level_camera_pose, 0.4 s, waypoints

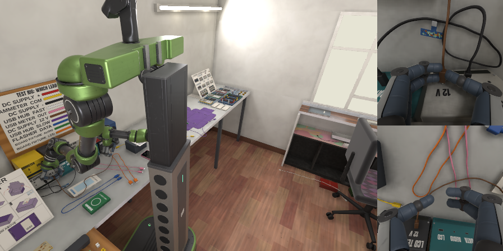R -519 885 1115, 0 100 0, -28 0 -96, 20, tips 0 -19 129, 12 18 130, -12 18 130. L -798 918 908, -5 100 4, -66 0 -75, 4, tips 0 16 126, 12 -5 129, -12 -6 131. Base. Camera 1757, 1 50 86, 100 -2 0
R370721529500600500472500404020t500500500i500500500m500500500 L300729477495600504434500425004t500500500i500500500m500500500 B500500500

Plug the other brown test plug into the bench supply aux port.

Rt500499499 L298729479495600504434500425000t500489494i500509494m500513491
